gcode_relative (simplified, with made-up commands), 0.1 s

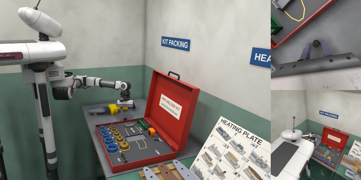R 648 -32 32, -13 -21 -97, -84 54 -1, 35. Base. Camera -6 -1250 676, 49 82 -30, 86 -51 1

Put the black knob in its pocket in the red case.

G91 G1 X0.1 Y0.0 Z-0.7
